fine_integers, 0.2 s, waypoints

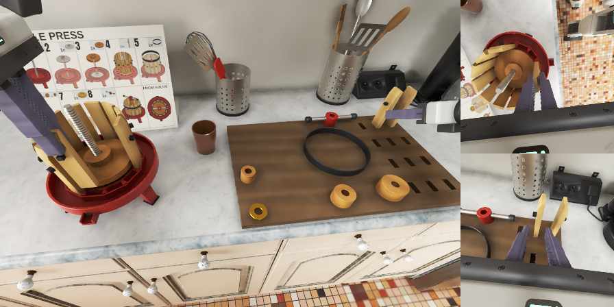R 655 -471 92, 78 10 -62, 12 -99 -1, 34. L 395 283 218, 0 0 -100, -99 -11 0, 11. Base. Head 1 46. Camera 150 1 455, 69 1 -72, 1 -100 0
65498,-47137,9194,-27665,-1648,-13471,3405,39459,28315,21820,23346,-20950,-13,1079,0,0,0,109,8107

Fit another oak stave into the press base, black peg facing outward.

67796,-46820,7796,-27639,-1769,-13442,3405,39558,28715,19820,23307,-20971,-60,0,2,4,-2,96,8086
